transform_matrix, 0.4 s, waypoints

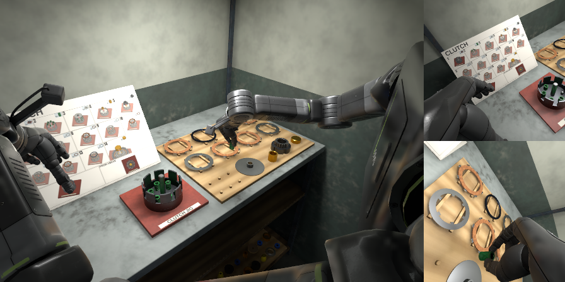R 453 -346 869, -18 -33 -93, 88 -47 0, 4, tips 16 33 124, 17 58 125, 6 45 62, -10 42 56, -22 41 51. L 594 147 1014, -17 -30 -94, -87 49 0, 96, tips 15 12 123, 21 -106 124, 4 -106 125, -13 -107 122, -28 -104 102. Base. Camera 132 371 1349, 41 -74 -52, -87 -50 2
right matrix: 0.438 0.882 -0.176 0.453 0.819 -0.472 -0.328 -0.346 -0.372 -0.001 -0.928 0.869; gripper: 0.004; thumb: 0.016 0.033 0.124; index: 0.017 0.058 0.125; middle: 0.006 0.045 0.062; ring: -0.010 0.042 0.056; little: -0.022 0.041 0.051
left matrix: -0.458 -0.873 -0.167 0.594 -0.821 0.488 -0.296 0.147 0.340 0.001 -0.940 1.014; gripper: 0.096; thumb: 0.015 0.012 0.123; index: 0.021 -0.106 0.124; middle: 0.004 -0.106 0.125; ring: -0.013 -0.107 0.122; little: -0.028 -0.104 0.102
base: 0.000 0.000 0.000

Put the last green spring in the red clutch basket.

right matrix: 0.469 0.863 -0.190 0.485 0.801 -0.506 -0.321 -0.246 -0.373 -0.002 -0.928 0.884; gripper: 0.000; thumb: 0.019 0.050 0.118; index: 0.019 0.042 0.119; ring: -0.011 0.042 0.056; little: -0.021 0.041 0.051
left matrix: -0.458 -0.873 -0.167 0.593 -0.821 0.487 -0.297 0.147 0.341 0.001 -0.940 1.014
